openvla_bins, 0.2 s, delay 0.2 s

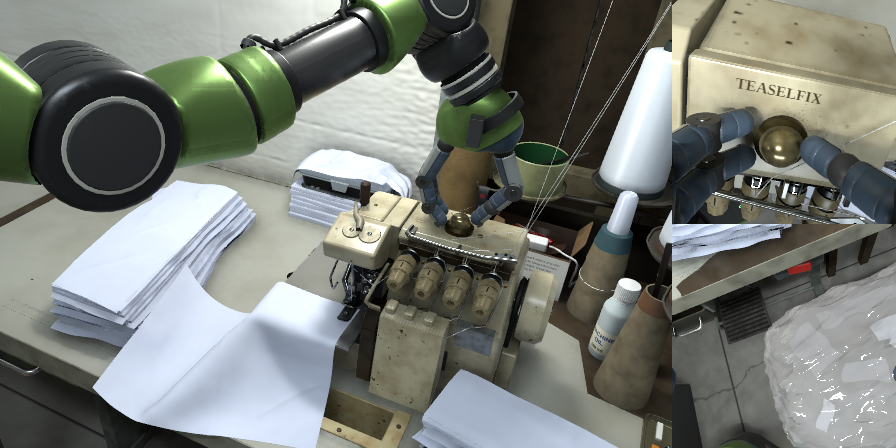R 131 292 319, 22 44 87, 76 48 -44, 126, tips 0 -75 146, 12 74 147, -12 74 147. L 150 -13 668, -3 85 53, 94 20 -26, 26, tips 0 18 142, 12 -26 147, -12 -24 147. Camera 569, 3 -85 -53

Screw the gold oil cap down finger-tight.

128 128 128 128 128 128 255 128 128 128 128 128 128 128 128 128 119 115 113 151 142 131 103 128 128 128 128 128 128 128 128 128
